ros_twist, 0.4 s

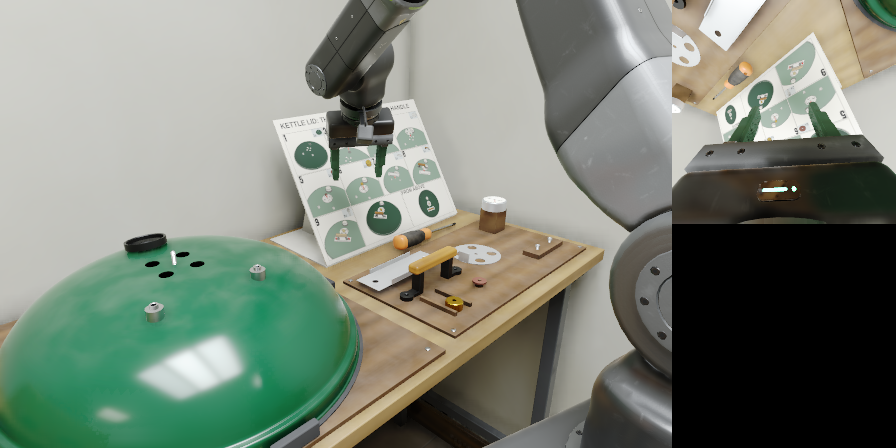R 700 -57 174, 39 -16 -91, 33 94 -2, 69. Camera -78 359 410, 84 -40 -36, -44 -90 -2

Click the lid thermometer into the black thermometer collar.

twist: {linear: {x: 0.001, y: -0.184, z: -0.005}, angular: {x: -0.79, y: 0.29, z: 0.93}}
gripper: {position: 0.069}
